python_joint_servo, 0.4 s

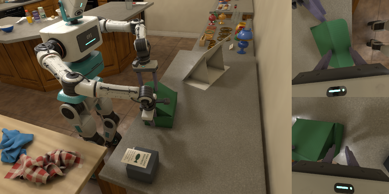R joints 82 33 -94 53 114 -74 8, 588 -205 79, -4 40 -92, 11 -91 -40, 41. L joints 92 0 -91 68 86 -88 -20, 515 -50 166, 11 0 -99, -99 -3 -11, 74. Torso joints 391. Base. Camera 859 -910 781, -32 74 -59, 93 35 -7
right.servo_j([1.424, 0.570, -1.648, 0.919, 1.984, -1.293, 0.135])
right.gripper.move(0.041)
left.servo_j([1.599, -0.003, -1.590, 1.192, 1.504, -1.528, -0.346])
left.gripper.move(0.074)
torso.move(0.391)
base.move(0.000, 0.000, 0.000)

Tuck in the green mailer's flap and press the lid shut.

right.servo_j([1.414, 0.557, -1.663, 0.910, 1.964, -1.278, 0.141])
right.gripper.move(0.040)
left.servo_j([1.592, -0.049, -1.615, 1.145, 1.443, -1.493, -0.254])
torso.move(0.390)
